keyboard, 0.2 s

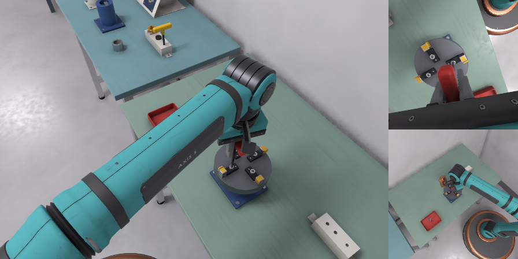R 99 577 390, 0 100 0, -96 0 -28, 17. Camera 779, 0 78 62, 100 0 0

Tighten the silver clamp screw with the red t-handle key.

> f1 q23 x17
